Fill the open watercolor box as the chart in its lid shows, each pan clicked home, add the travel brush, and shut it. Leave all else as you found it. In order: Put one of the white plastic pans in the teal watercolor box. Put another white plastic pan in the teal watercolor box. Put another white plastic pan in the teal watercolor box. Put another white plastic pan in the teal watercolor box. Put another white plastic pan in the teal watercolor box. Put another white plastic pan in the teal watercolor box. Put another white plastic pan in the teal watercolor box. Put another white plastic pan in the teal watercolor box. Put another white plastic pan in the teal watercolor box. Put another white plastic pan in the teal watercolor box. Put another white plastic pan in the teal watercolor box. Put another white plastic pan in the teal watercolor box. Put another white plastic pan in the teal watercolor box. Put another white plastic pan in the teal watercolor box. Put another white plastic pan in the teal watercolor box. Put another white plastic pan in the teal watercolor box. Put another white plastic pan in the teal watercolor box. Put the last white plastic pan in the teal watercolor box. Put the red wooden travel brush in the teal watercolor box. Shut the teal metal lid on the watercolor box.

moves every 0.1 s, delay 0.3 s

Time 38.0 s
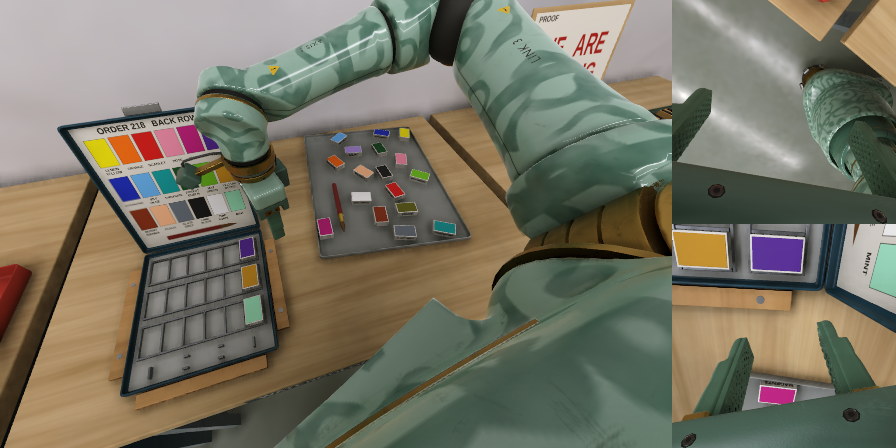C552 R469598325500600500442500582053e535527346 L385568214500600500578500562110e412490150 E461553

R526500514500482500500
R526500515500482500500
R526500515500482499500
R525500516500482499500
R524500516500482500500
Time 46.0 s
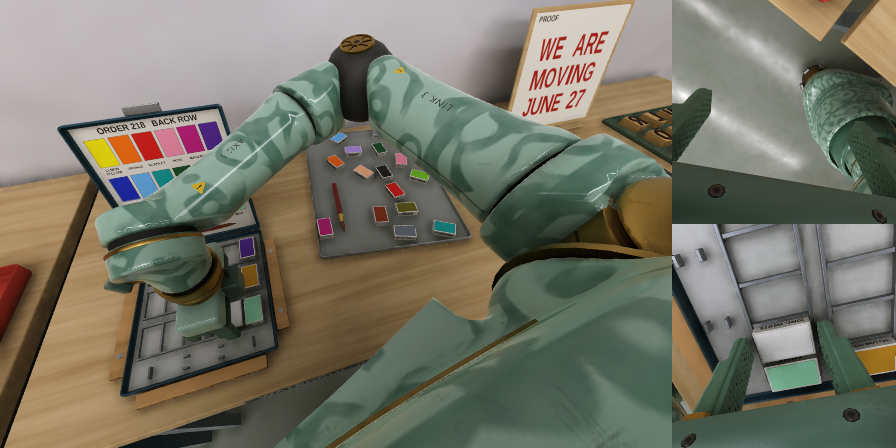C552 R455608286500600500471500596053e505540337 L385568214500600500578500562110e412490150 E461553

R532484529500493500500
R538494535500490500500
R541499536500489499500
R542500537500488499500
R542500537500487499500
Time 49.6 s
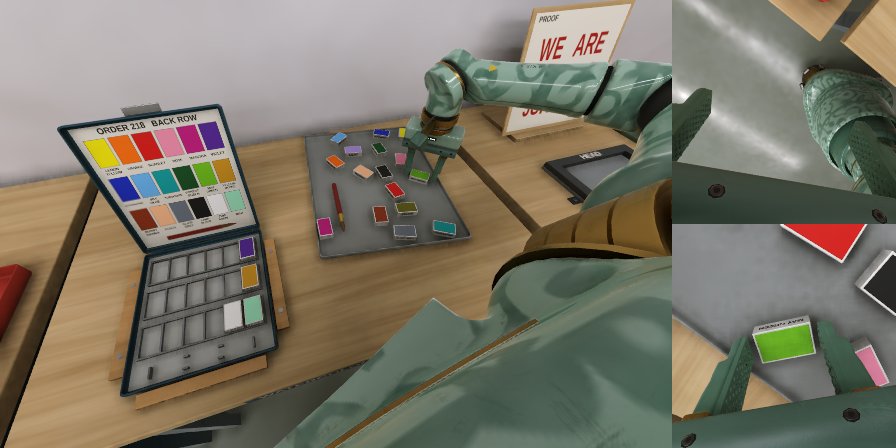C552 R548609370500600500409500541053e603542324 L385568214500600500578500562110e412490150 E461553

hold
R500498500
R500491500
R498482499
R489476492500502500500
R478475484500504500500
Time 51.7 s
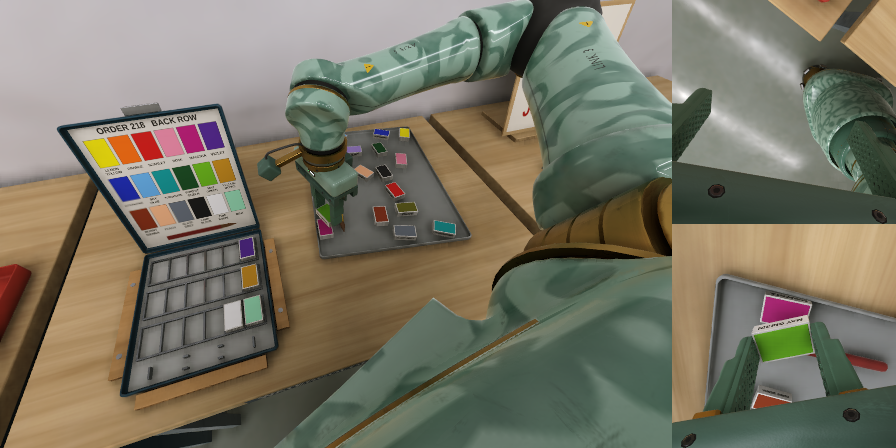C552 R491598330501600500442500581043e559531347 L385568214500600500578500562110e412490150 E461553

R457501469500512501500
R458502470500510501500
R461502473500508501500
R467505477500506501500
R474509482
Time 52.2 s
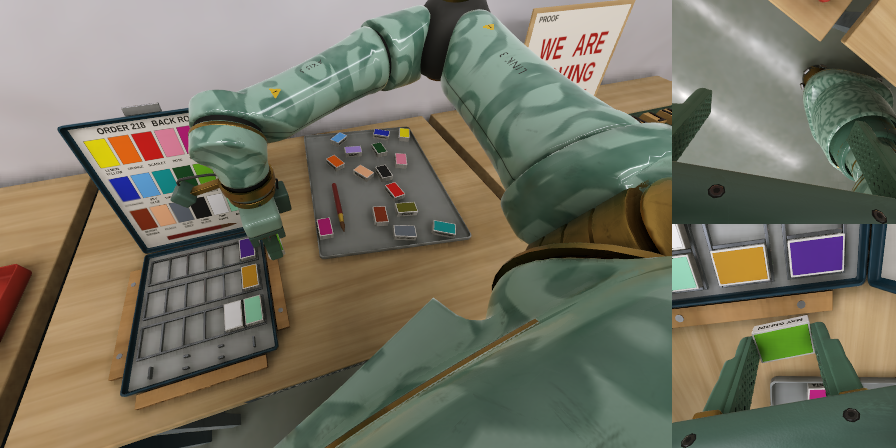C552 R467599313501600500463500593043e529532346 L385568214500600500578500562110e412490150 E461553

R484512489
R493512495
R498508498
R500502500
hold
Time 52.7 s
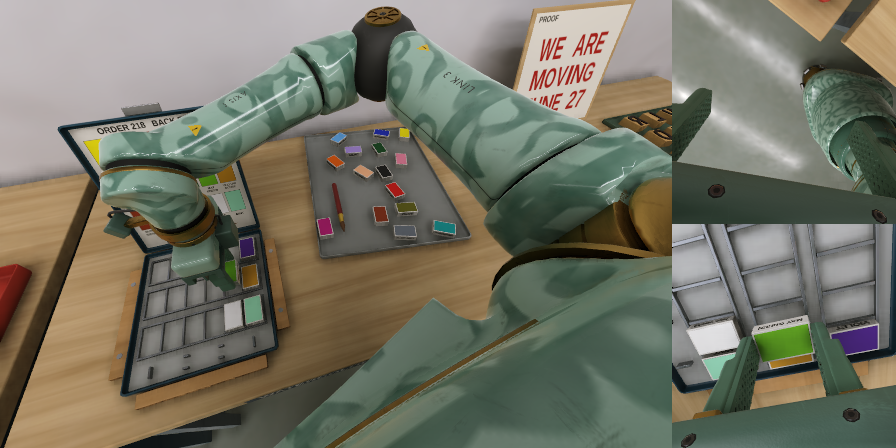C552 R451603302501600500471500596043e511535340 L385568214500600500578500562110e412490150 E461553

hold
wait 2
R501503500
R501506500
R501507500
R500506500
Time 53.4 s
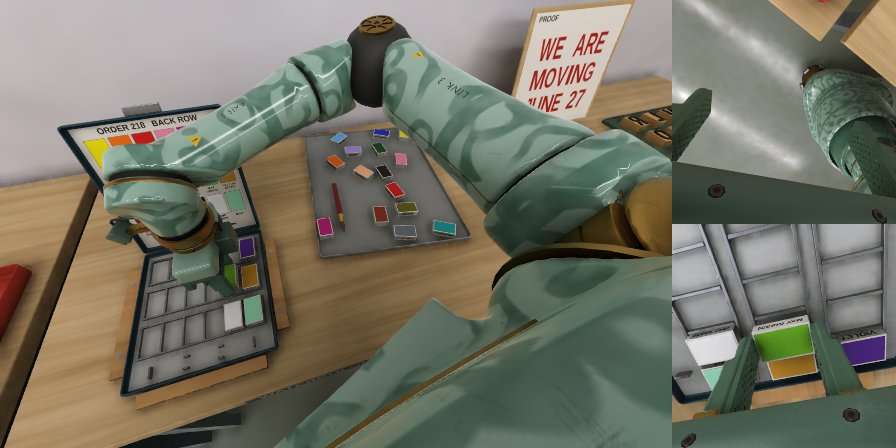C552 R451605301500600500471500596043e510537339 L385568214500600500578500562110e412490150 E461553

R500505499
R501506499
R501509500
R501511501
R501512501
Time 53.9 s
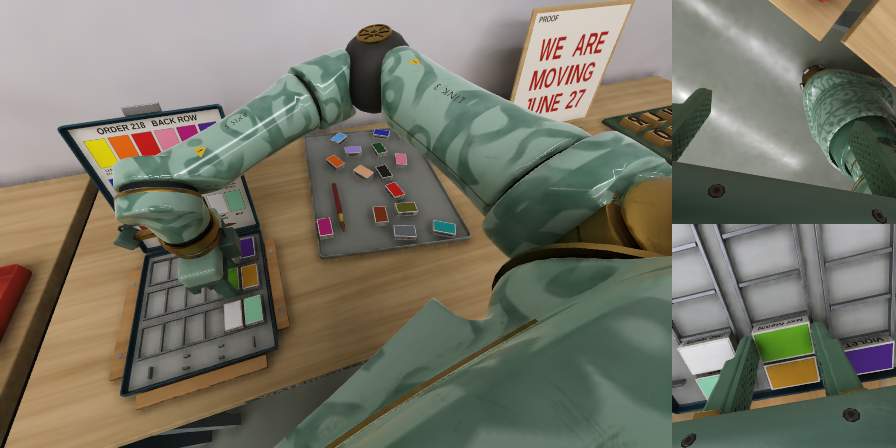C552 R451608301500600500471500596043e510539340 L385568214500600500578500562110e412490150 E461553

hold
hold
hold
R501506500
R500501500499501500510
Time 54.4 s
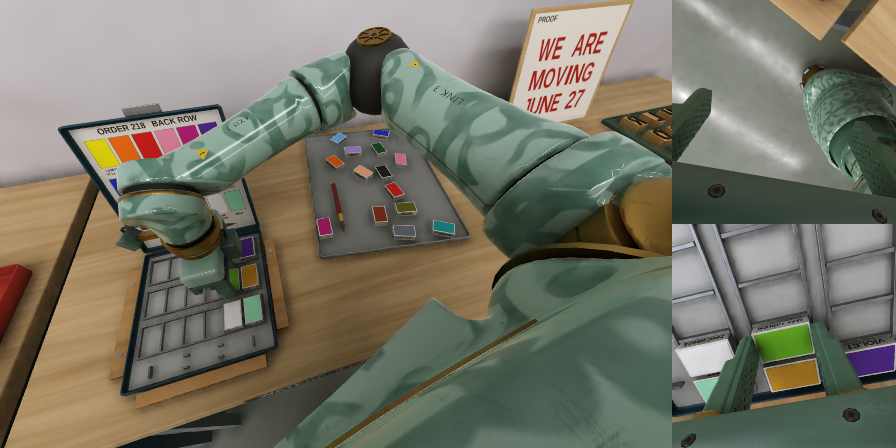C552 R450609302500600500471500596043e510540340 L385568214500600500578500562110e411490150 E461553

hold
R500500499500500500500
hold
R501497500
R501490501
R502481502
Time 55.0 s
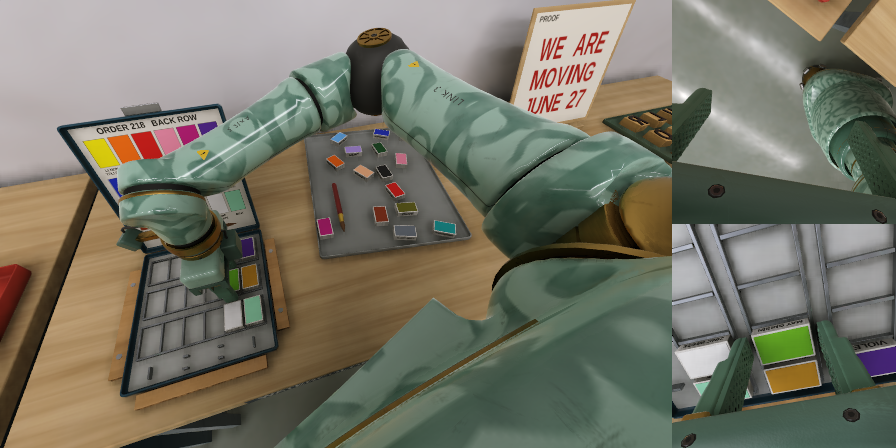C552 R451609301500600500471500596053e510540340 L385568214500600500578500562110e412490150 E461553

R512476508500501500500
R523475516500502500500
R534484524500502500500
R541494530500503499500
R544499532500503499500
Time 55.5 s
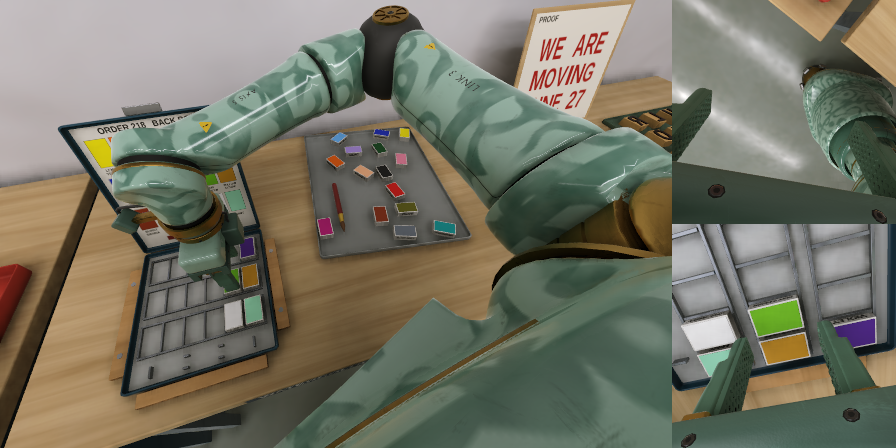C552 R455601304500600500472500596053e514535341 L385568214500600500578500562110e412490150 E461553

R545501531500503499500
R543501530500503499500
R540501528500503499500
R534504524
R527507520500501500500
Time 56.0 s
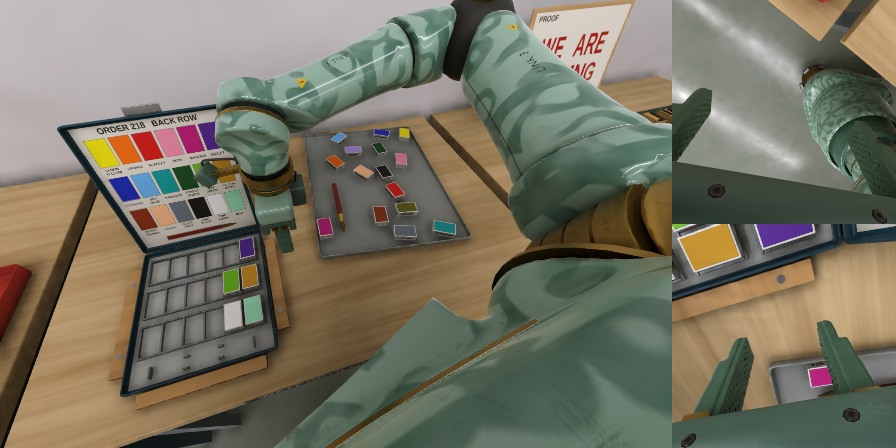C552 R477598320500600500478500597053e540532348 L385568214500600500578499562110e412490150 E461553

R517509512
R509511506
R503508502
hold
hold
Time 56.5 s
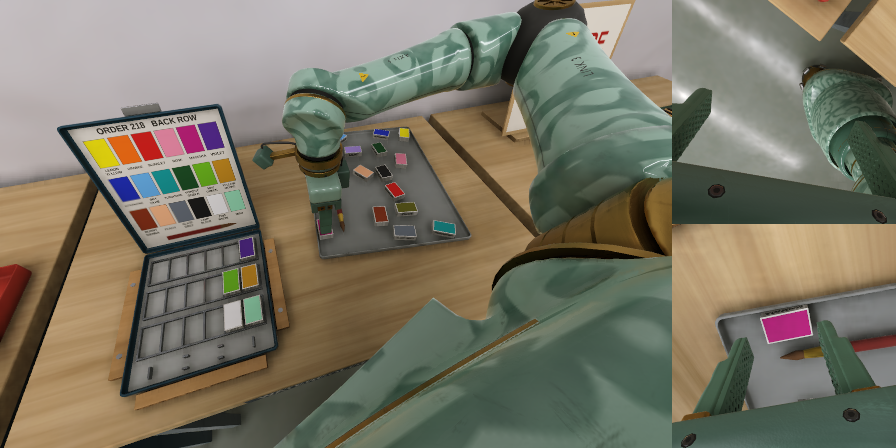C552 R491601331499600500480500598053e560533347 L385568214500600500578500562110e412490150 E461553

hold
R500507500
R499514500500501500500
R499514500
R500511500
R500506500
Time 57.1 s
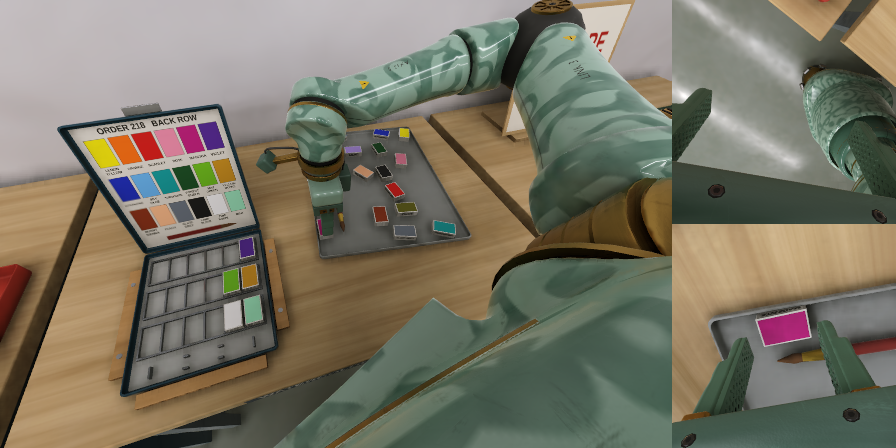C552 R492604331500600500480500598053e561535347 L385568214500600500578500562110e412490150 E461553

R500502499
hold
R500499500500500500477
hold
hold
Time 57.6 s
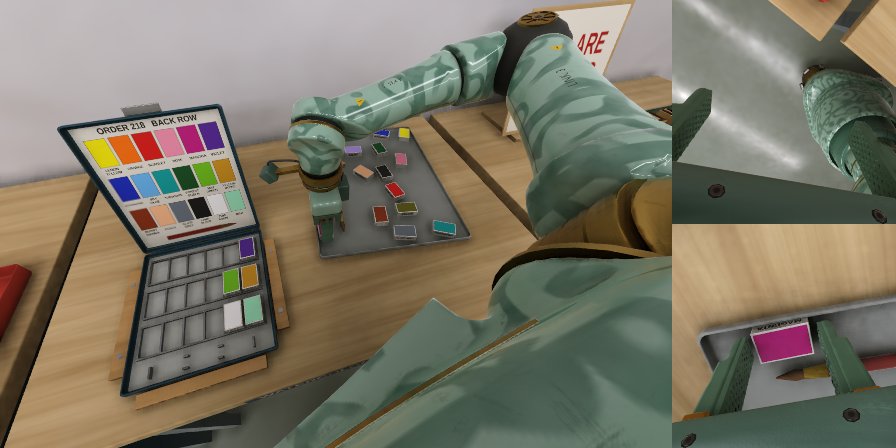C552 R491609331500600500481500598053e560538347 L385568214500600500578500562110e412490150 E461553

hold
R500498499
R500491499
R498482499
R489476493500499500500
R476476486500498500500
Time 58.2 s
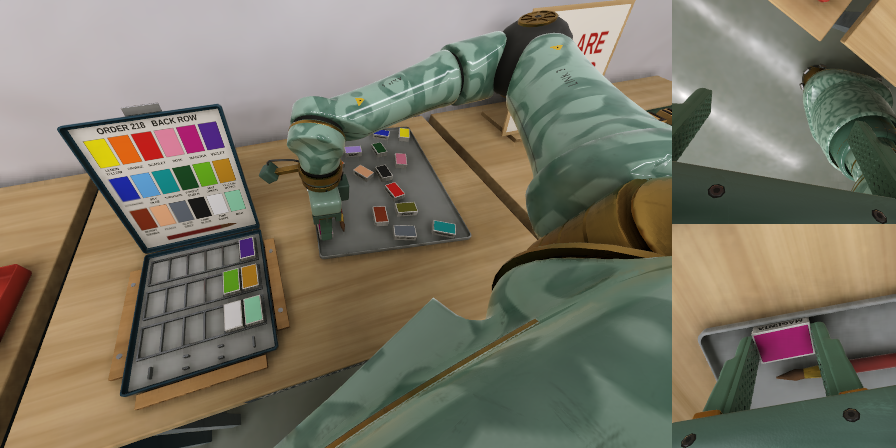C552 R491609331500600500481500598043e560537347 L385568214500600500578500562110e412490150 E461553

R464485481500498499500
R457495478500497500500
R453500477500496500500
R452501480500497501500
R452501485500497501500
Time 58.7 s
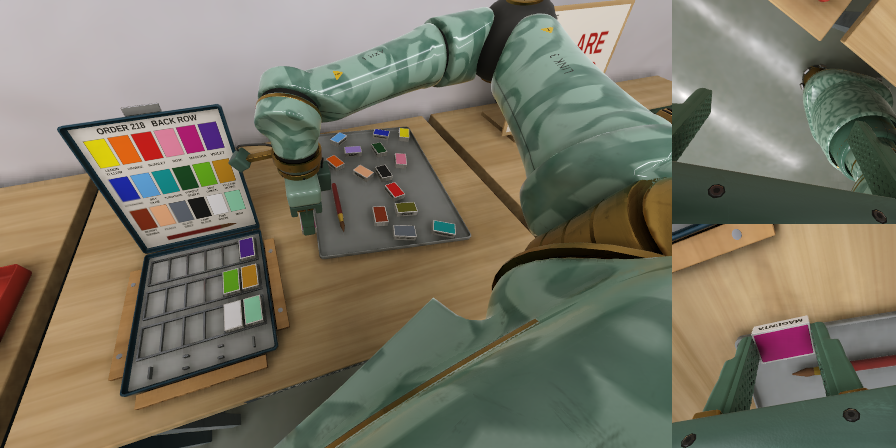C552 R481598326500600500479500598043e549532348 L385568214500600500578500562110e412490150 E461553

R453502491500497501500
R461506496500497501500
R470510499
R483513500
R492513501
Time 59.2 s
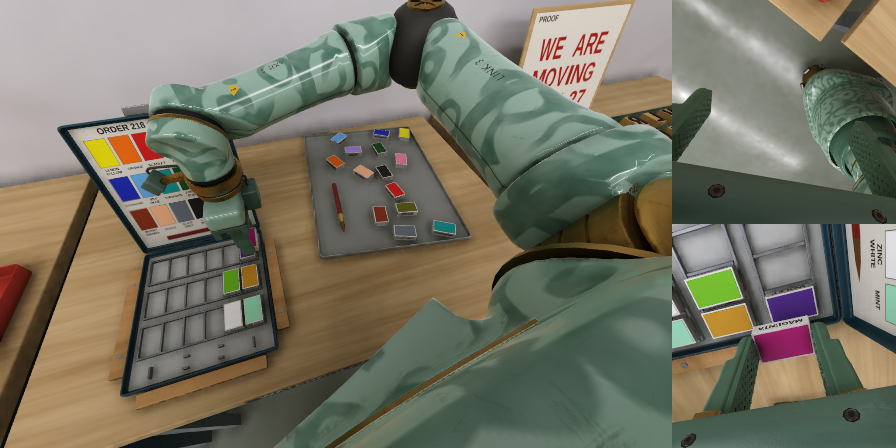C552 R455599317501600500473501596043e521533344 L385568214500600500578500562110e412490150 E461553

R498508501
hold
hold
hold
hold
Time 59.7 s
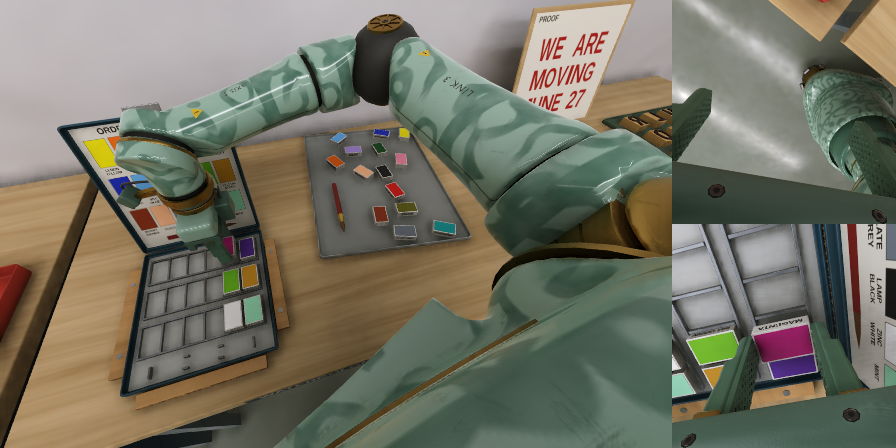C552 R446605316500600500471501596043e513537341 L385568214500600500578500562110e412490150 E461553

hold
hold
R501499499
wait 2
R500499500
hold
R500501500
R501505500
R501507500
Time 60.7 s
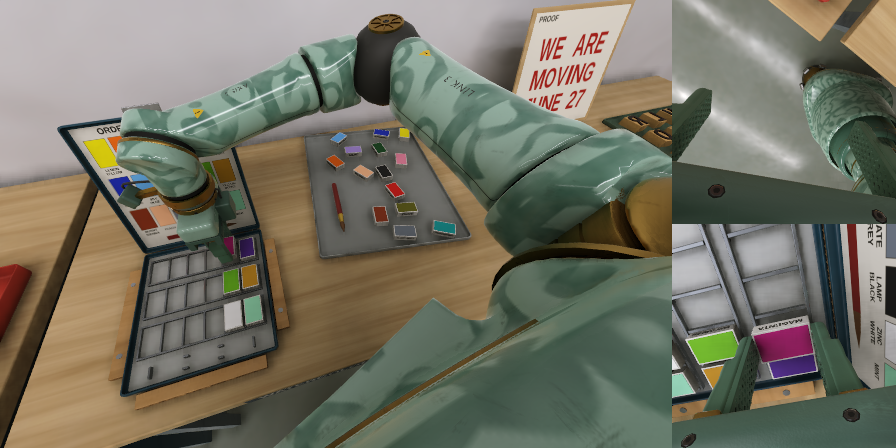C552 R446604316500600500471500596043e513537341 L385568214500600500578500562110e412490150 E461553

R500507500
R500506500
R501506500
R501507500
R501509500
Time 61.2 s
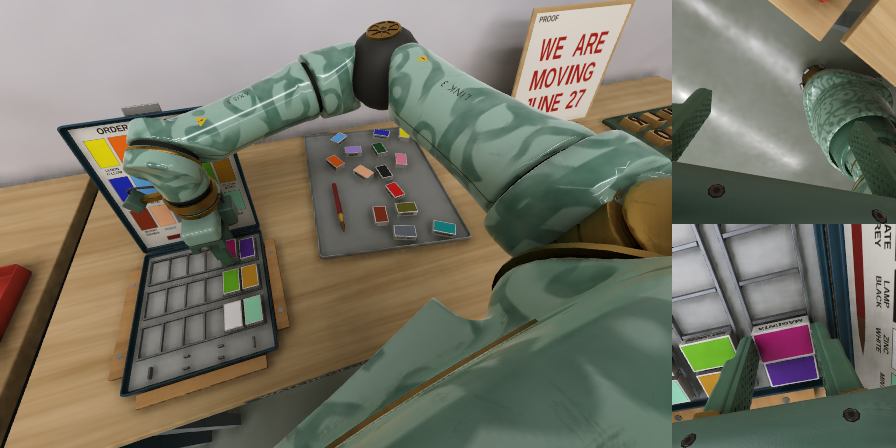C552 R446608316500600500471500596043e513538341 L385568214500600500578500562110e412490150 E461553

R502511500
hold
hold
hold
hold
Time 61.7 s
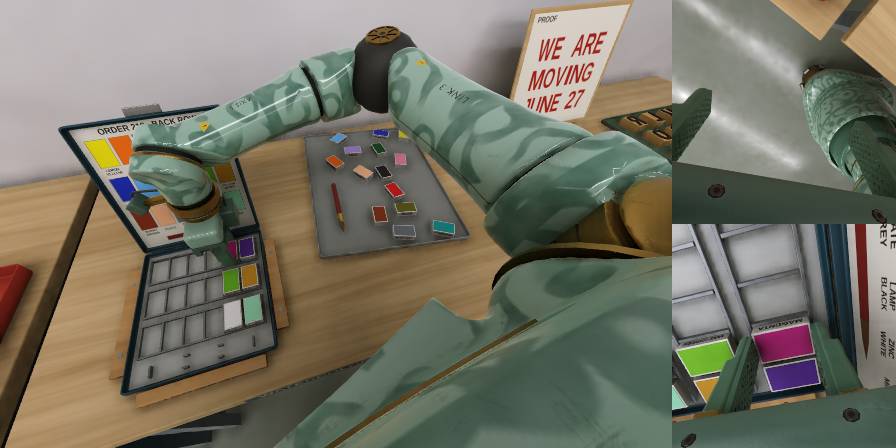C552 R446609317499600500471500596043e512540341 L385568214500600500578500562110e411490150 E461553

R501505500
R501501500500500499510
R501500500
hold
hold
R500497500
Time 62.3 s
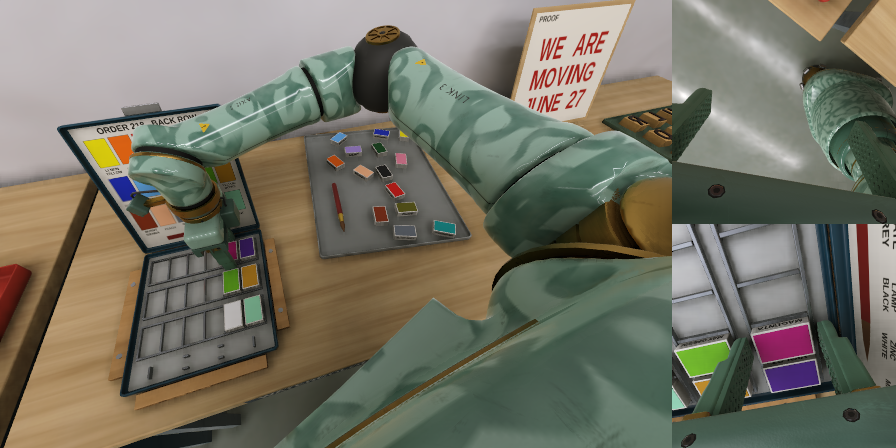C552 R447609316500600500471500596053e513539341 L385568214500600500578500562110e412490150 E461553

R500490500
R503481500
R515475500
R529474501
R542484507
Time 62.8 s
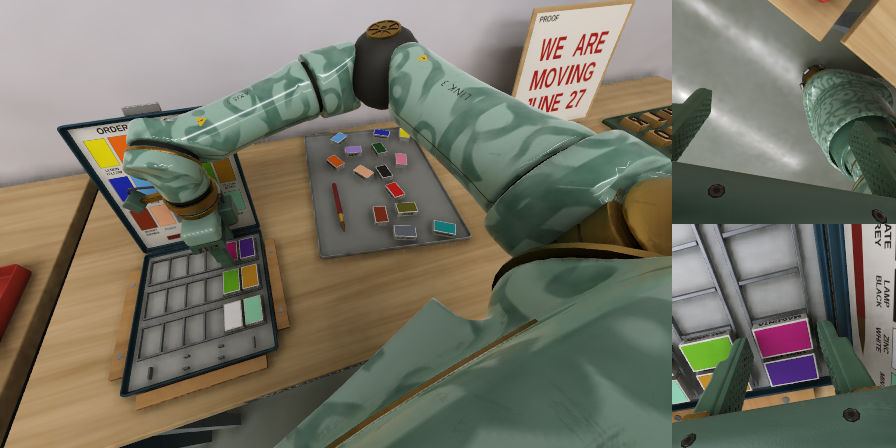C552 R447606316500600500471500596053e513538341 L385568214500600500578500562110e412490150 E461553

R550495514
R550500522500499500500
R546500528
R544500533
R543501535499499499500
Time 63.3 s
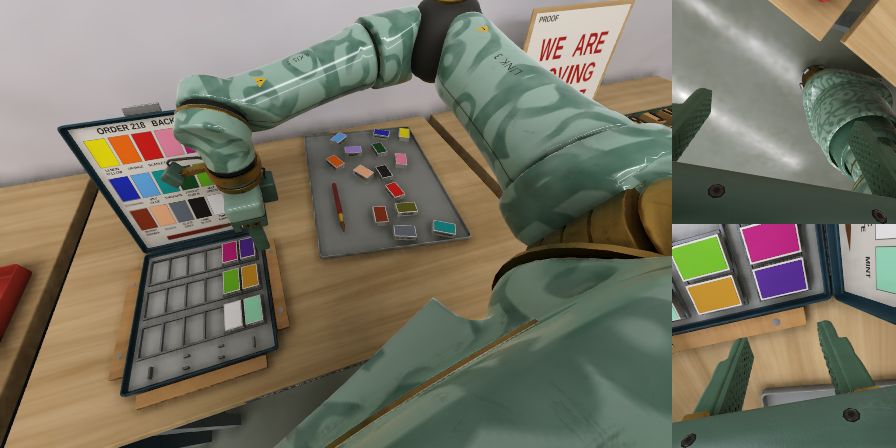C552 R466598321499600500471500596053e530532346 L385568214500600500578500562110e412490150 E461553

R542501536
R542500538
R541500537501499499500
R541500537
R541500538
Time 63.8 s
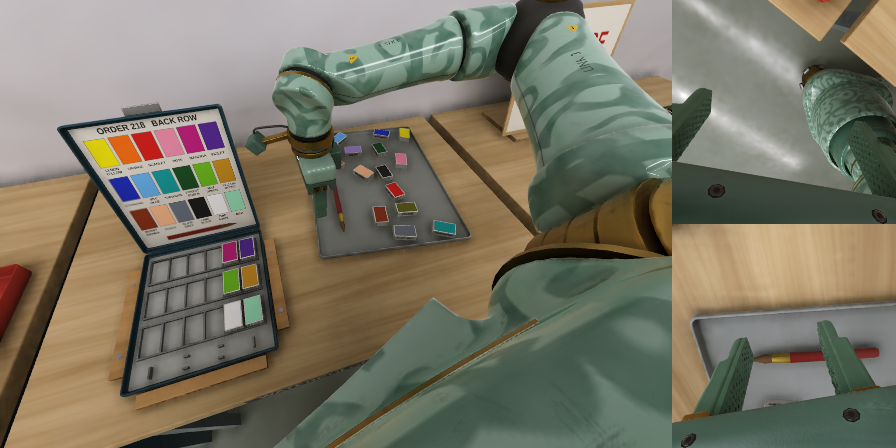C552 R490598340499600499470500595053e559532347 L385568214500600500578500562110e412490150 E461553

R540500537500499500500
R539500535
R537501534
R531503529
R525506523
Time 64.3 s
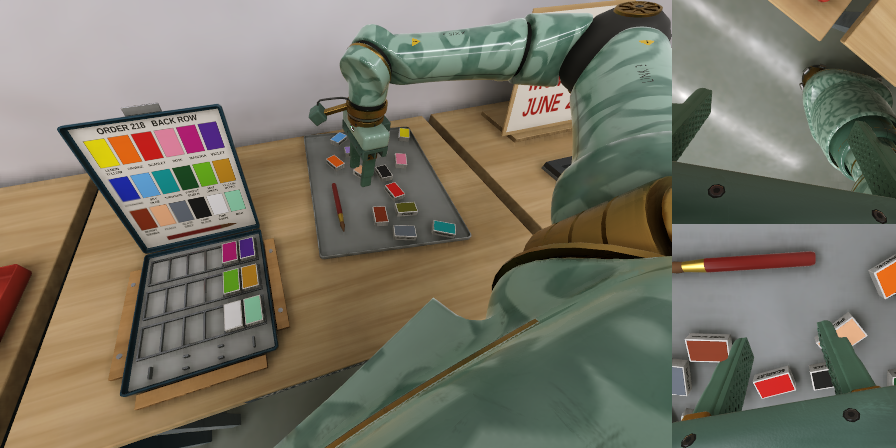C552 R512598360499600500468500595053e580534340 L385568214500600500578500562110e412490150 E461553

R516509515
R508511508
R503507503
R501502500
hold
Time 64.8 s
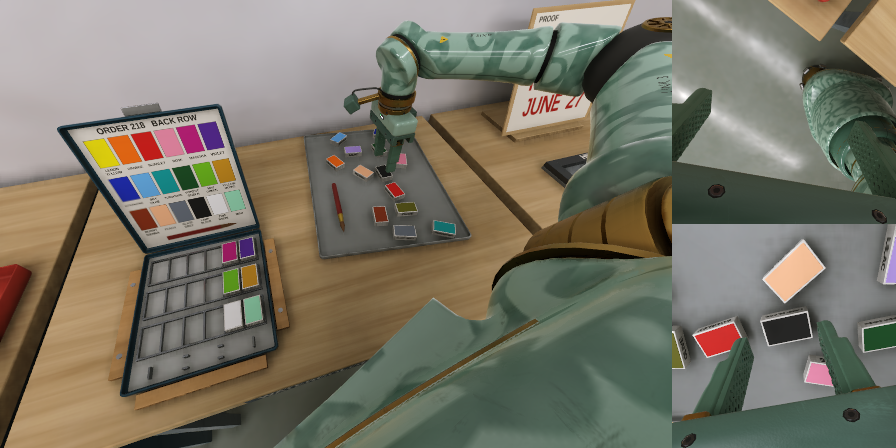C552 R526601373500600500468500595053e587536336 L385568214500600500578500562110e412490150 E461553

hold
hold
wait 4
R500507499e497498502
R500514499
R500515500500501500500
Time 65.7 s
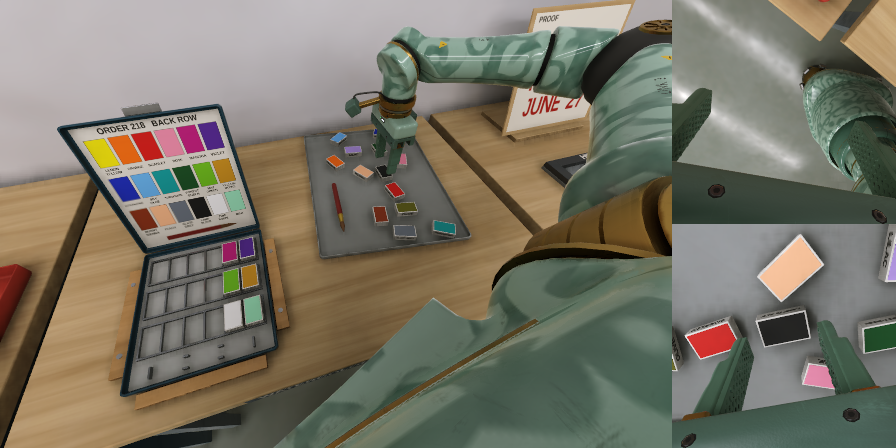C552 R526603373500600500468500595053e587537336 L385568214500600500578500562110e412490150 E461553

R501512500
hold
hold
hold
R500500500500500500477
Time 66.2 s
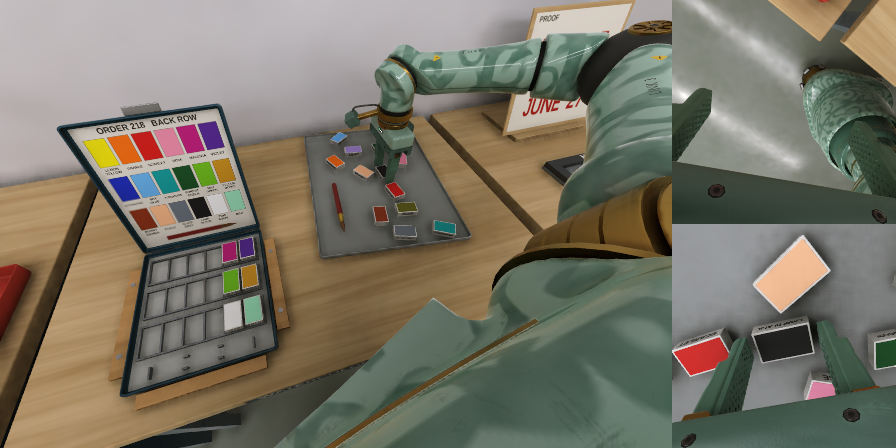C552 R526609373500600500469500595053e586537337 L385568214500600500578500562110e412490150 E461553

hold
hold
hold
R500495499
R500486499
R495478494
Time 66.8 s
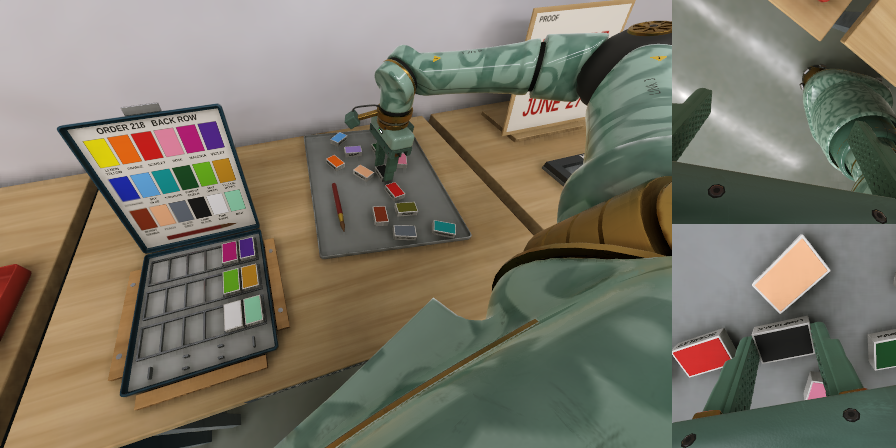C552 R526609373500600500469500595043e586537337 L385568214500600500578500562110e412490150 E461553

R487474485
R477478475
R470490466
R466497461
R466500460
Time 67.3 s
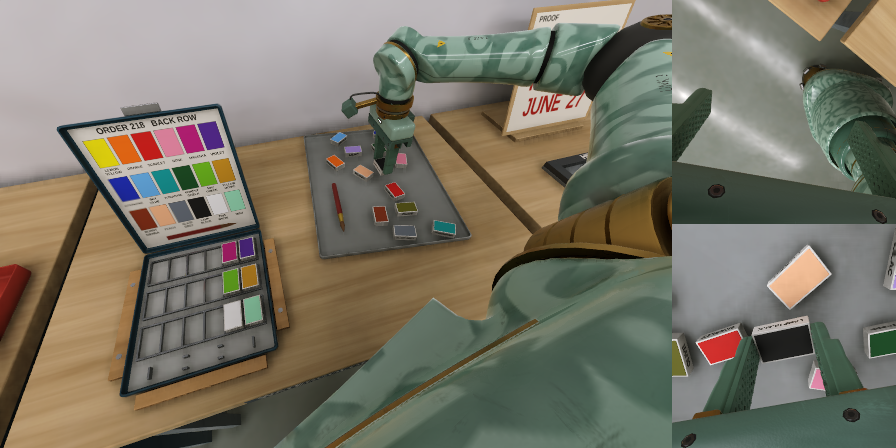C552 R524600370500600500469500595043e587535337 L385568214500600500578500562110e412490150 E461553

R465501460e472495512
R465501460500501500500e469493512
R465500460
R464500459
R465501460
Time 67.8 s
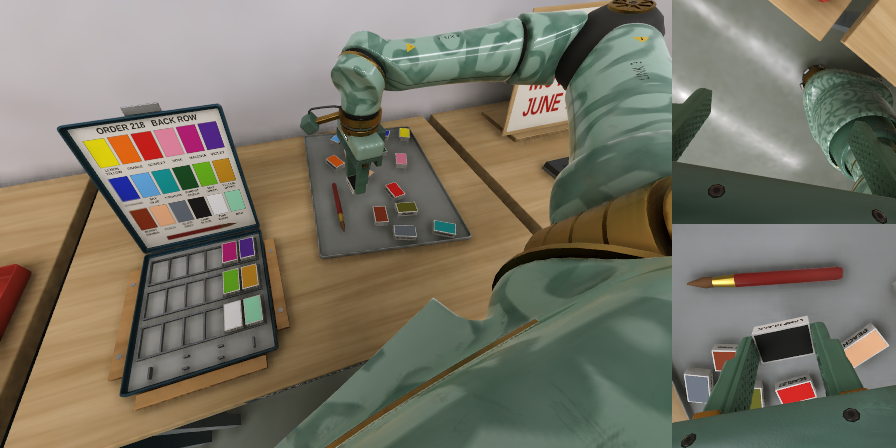C552 R505598350500600500469500595043e576533342 L385568214500600500578500562110e412490150 E461553

R465501460
R465501460499501501500
R466501460
R465500460
R464500460
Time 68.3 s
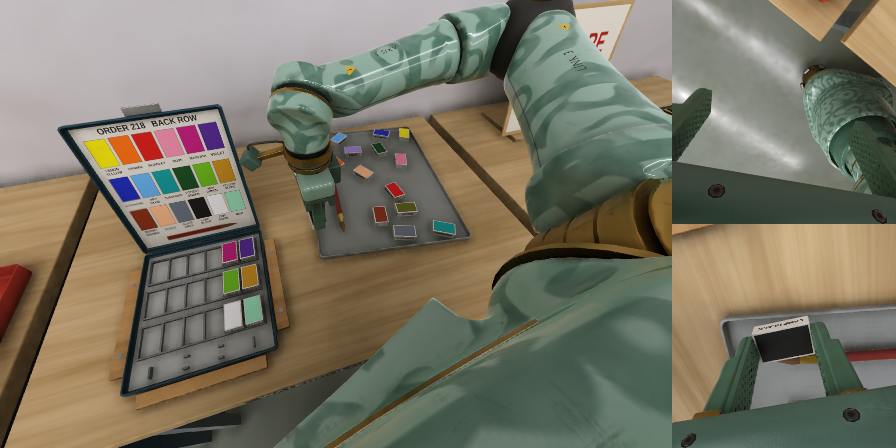C552 R486598328501600501469500595043e553532347 L385568214500600500578500562110e412490150 E461553

R465501460
R465501460
R465500461500501501500
R467501463
R471503468
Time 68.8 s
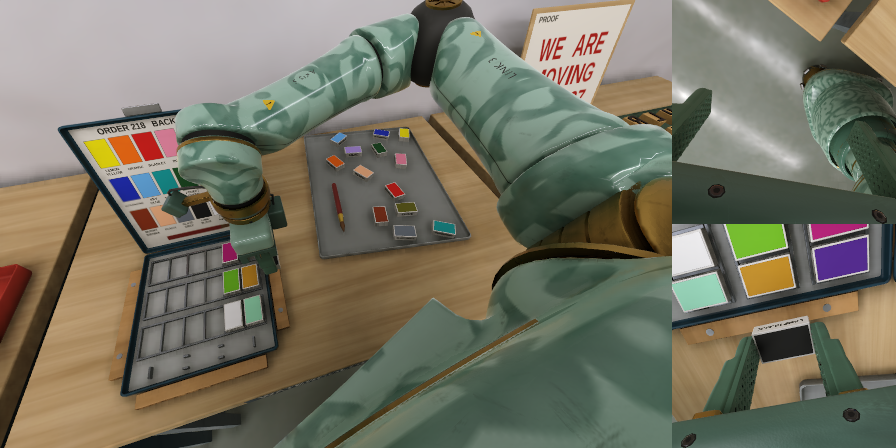C552 R467599306501600500470500596043e525533345 L385568214500600500578500562110e412490150 E461553

R477507474
R484511482
R491513490
R497509497
R500504499
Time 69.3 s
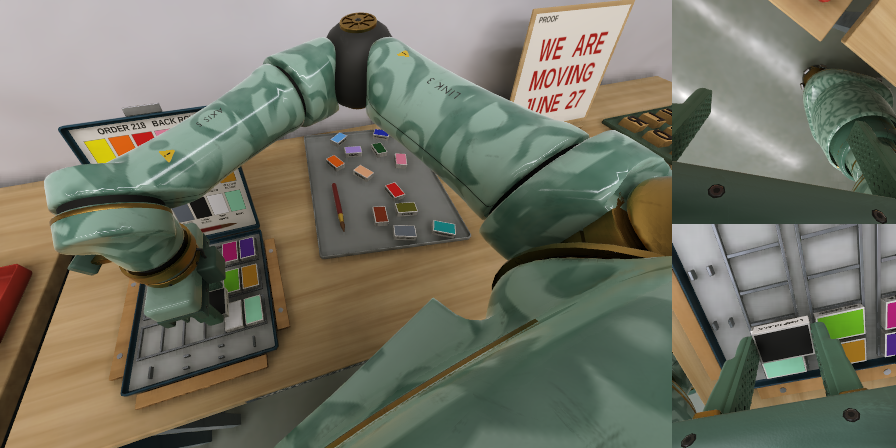C552 R450601287500600500471500596043e503536335 L385568214500600500578500562110e412490150 E461553

hold
hold
hold
R500503500
R499506500
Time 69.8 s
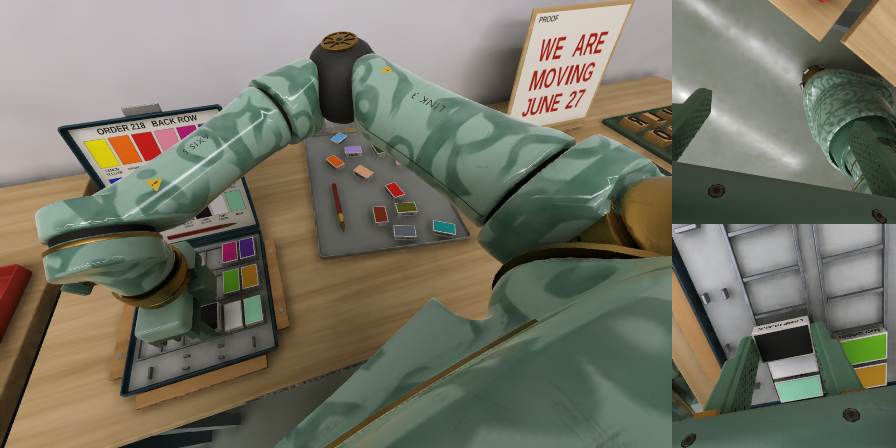C552 R448605284500600500471500596043e499539333 L385568214500600500578500562110e412490150 E461553

R499507500
R500506500
R501506500
R501506500
R501508500
R501512500
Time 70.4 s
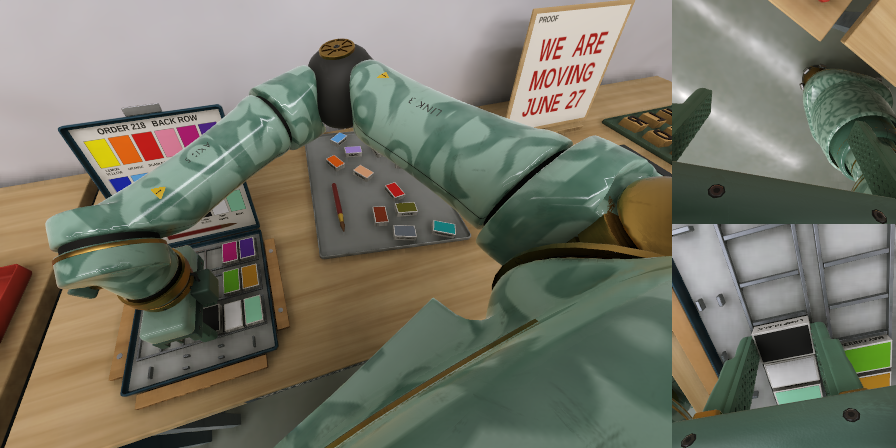C552 R447608284500600500471500596043e499540333 L385568214500600500578500562110e412490150 E461553

R501513500
hold
hold
R501506500
R500501500500500499510
R500500500
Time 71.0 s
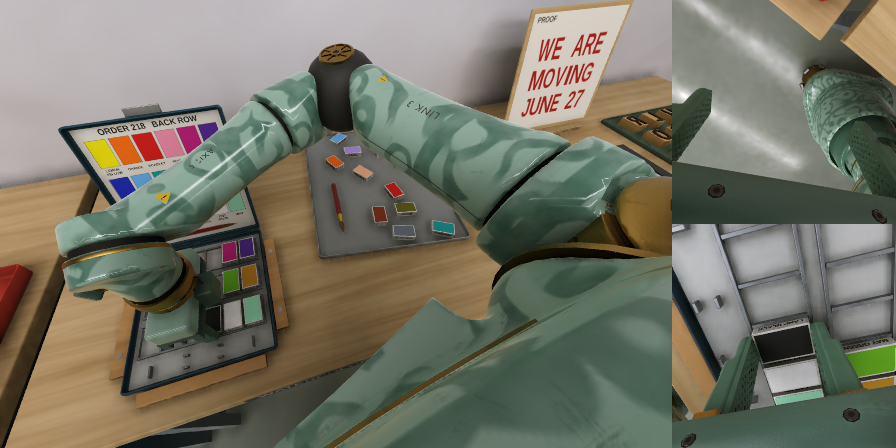C552 R447609285499600500471500596043e499542333 L385568214500600500578500562110e411490150 E461553

R500497500
R501489500
R502481502
R509476512
R517474524
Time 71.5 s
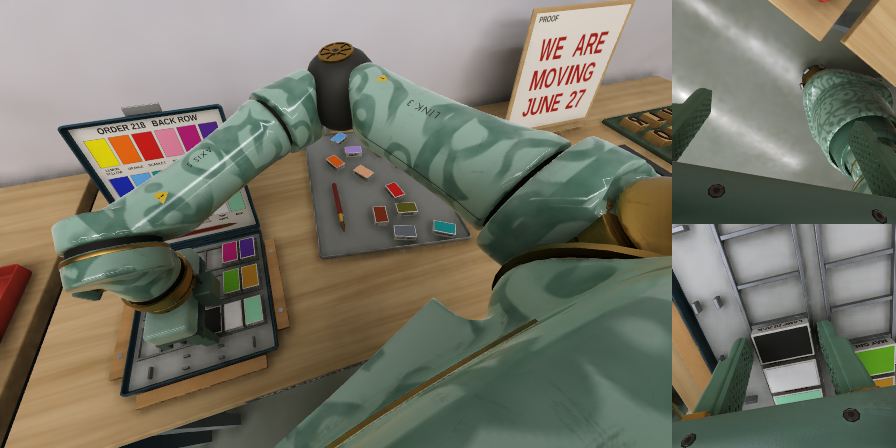C552 R447608284500600500471500596053e499541333 L385568214500600500578500562110e412490150 E461553

R525483535
R530494542
R531500544
R532500545
R531500544500499500500
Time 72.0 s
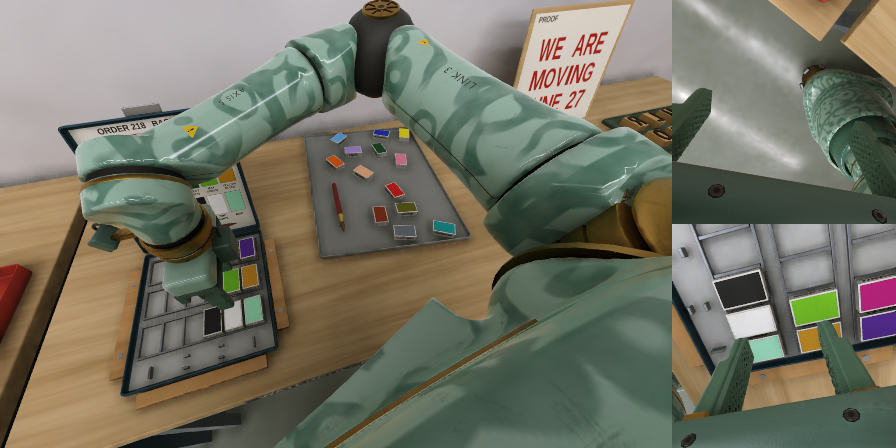C552 R456598297500600500471500596053e510533339 L385568214500600500578500562110e412490150 E461553

R532500545
R532501545
R531500545
R532500545500499499500
R532500545
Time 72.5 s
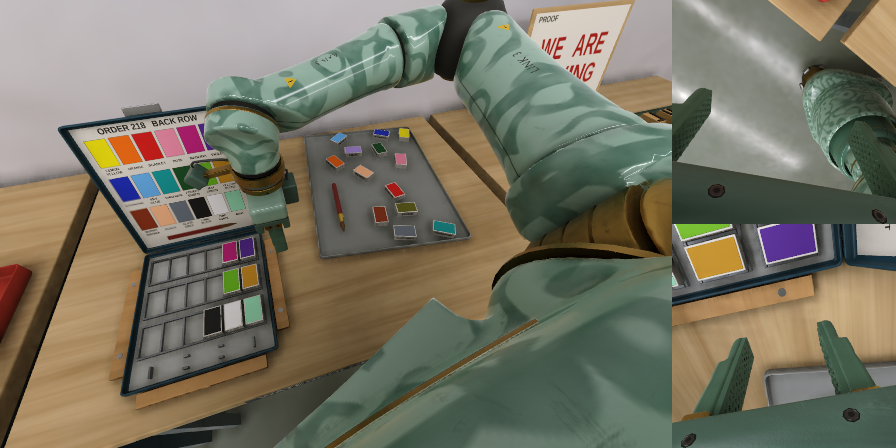C552 R473598321499600500470500596053e537532347 L385568214500600500578500562110e412490150 E461553

R531500545
R531500544
R531500545
R531500545501499500500
R531500545
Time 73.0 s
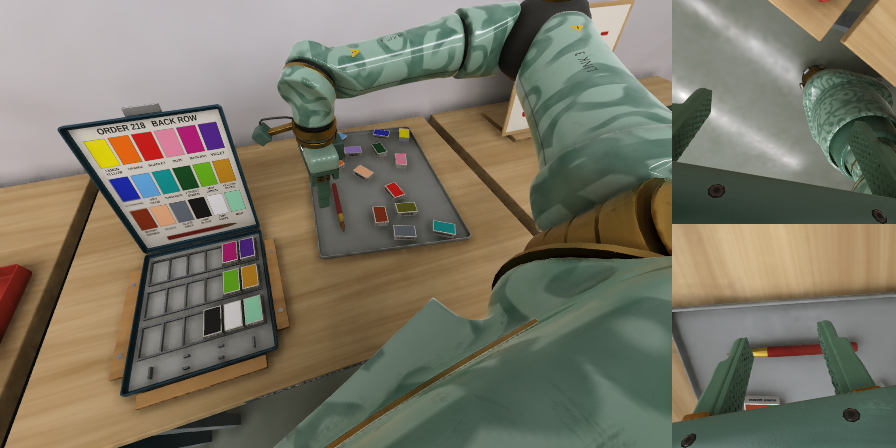C552 R491598346500600499469501595053e560532347 L385568214500600500578500562110e412490150 E461553

R531500545
R531499545
R530499544
R530500544
R528501541
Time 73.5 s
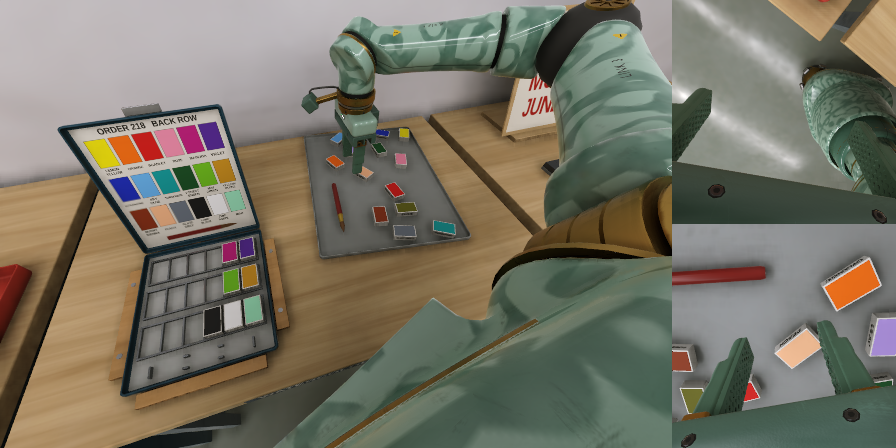C552 R508598371499600499468500595053e573533343 L385568214500600500578500562110e412490150 E461553

R524503535501499499500
R519505527e494498502
R511509517501500500500
R505510509
R502507503
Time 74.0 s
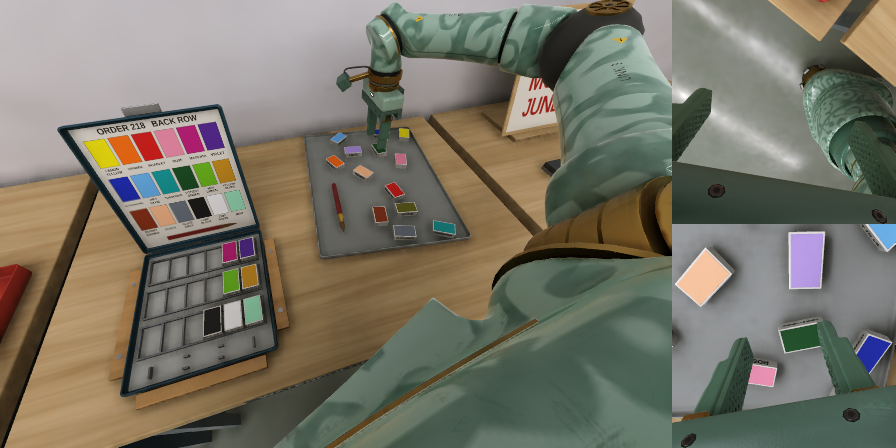C552 R523599393500600499468501595053e574534343 L385568214500600500578500562110e412490150 E461553

hold
hold
hold
R501507500
R501514500500501500500
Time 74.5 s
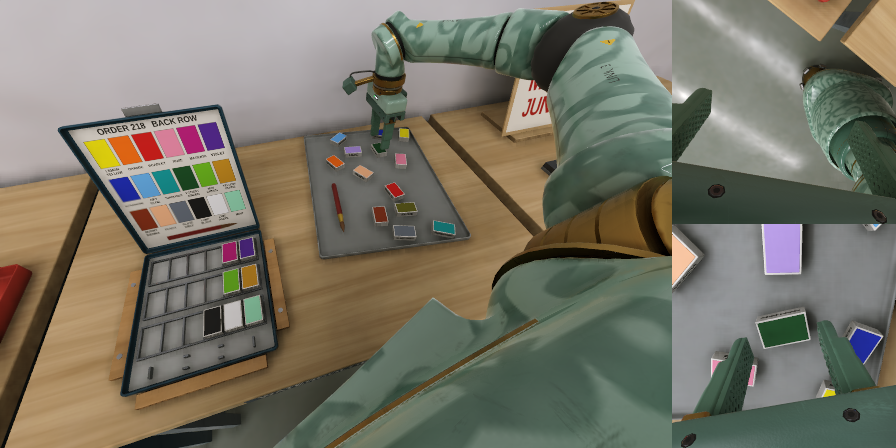C552 R526603396500600500468500595053e573535343 L385568214500600500578500562110e411490150 E461553

R501515499
R501511499
R501505499
R500501500
hold
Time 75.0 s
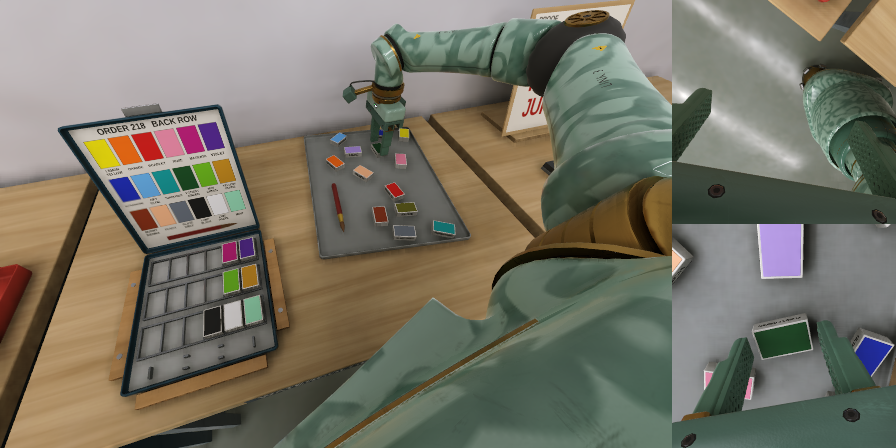C552 R526608396500600500469500595053e572537344 L385568214500600500578500562110e411490150 E461553

R500499500500500500477
hold
hold
hold
R500495499
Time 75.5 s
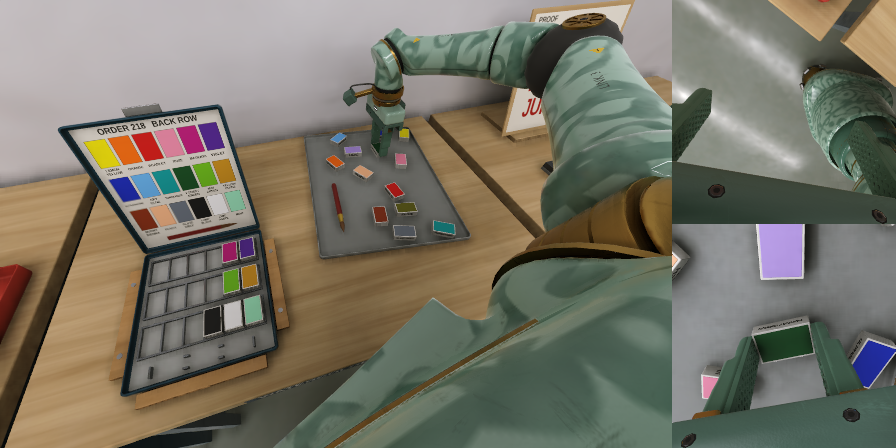C552 R526609397500600500469500595043e572537344 L385568214500600500578500562110e411490150 E461553

R500486499
R496478494
R489474484
R482478472
R475489462
R472497458
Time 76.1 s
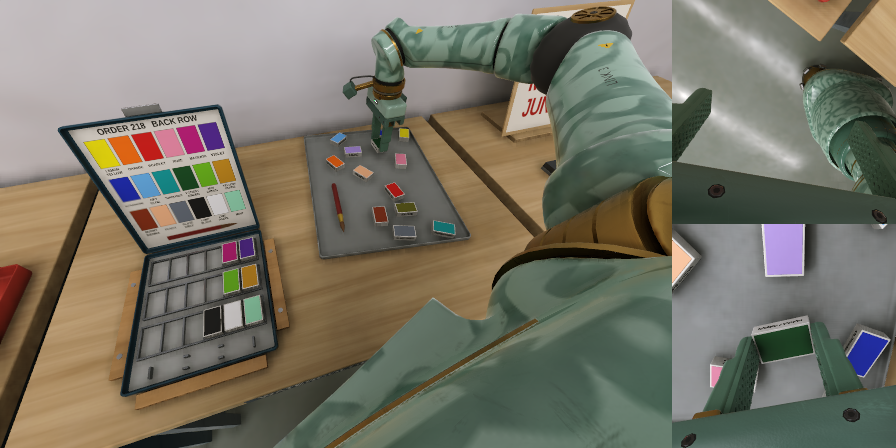C552 R525604395500600500469500595043e573535343 L385568214500600500578500562110e411490150 E461553

R471500457
R471501456
R471501456499501500500
R471501456
R470501456e481496506
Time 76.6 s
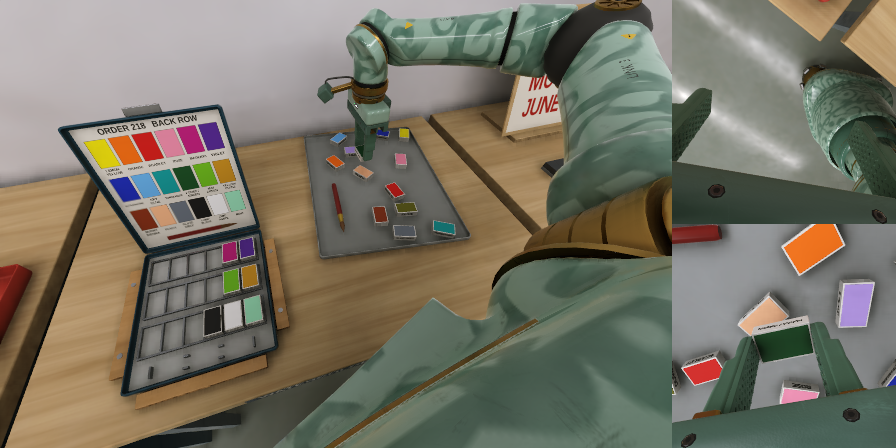C552 R512598376500600501469499595043e575533342 L385568214500600500578500562110e411490150 E461553

R470501456
R470500457
R468500457
R467501458
R467501460
